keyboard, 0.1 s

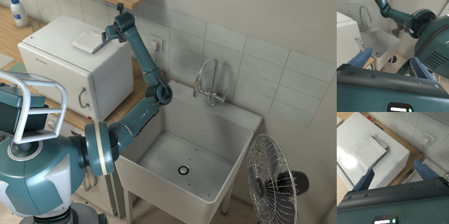R -201 837 1221, -25 74 62, 92 -1 39, 110. L -551 905 882, 95 32 -5, -6 4 -100, 110. Camera 1613, 1 73 68, 100 -2 0

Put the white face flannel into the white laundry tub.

R> a17 w7 k1 q4
